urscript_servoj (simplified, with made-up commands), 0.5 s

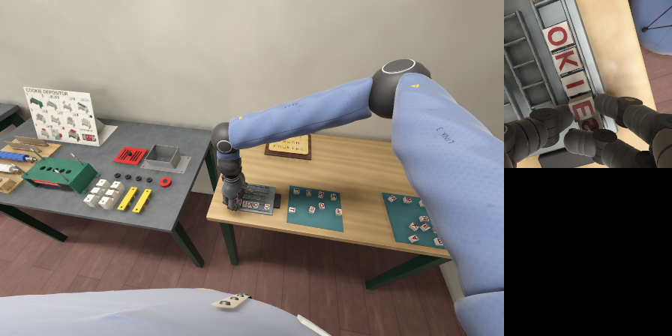R joints 89 -7 -113 102 -69 -8 30, 528 242 43, 5 -1 -100, -98 21 -5, 5, tips 0 -25 177, 15 15 178, -15 -11 160. Torso joints 869. Base. Camera 130 26 800, 60 22 -77, 34 -94 0
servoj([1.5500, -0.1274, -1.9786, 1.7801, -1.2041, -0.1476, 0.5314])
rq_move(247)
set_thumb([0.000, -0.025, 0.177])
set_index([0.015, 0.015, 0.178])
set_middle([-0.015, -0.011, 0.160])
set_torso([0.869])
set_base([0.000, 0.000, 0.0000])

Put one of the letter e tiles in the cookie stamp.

servoj([1.5429, -0.1290, -1.9839, 1.7729, -1.1998, -0.1536, 0.5266])
rq_move(255)
set_thumb([0.000, -0.024, 0.176])
set_index([0.015, 0.010, 0.176])
set_base([0.000, 0.000, 0.0001])
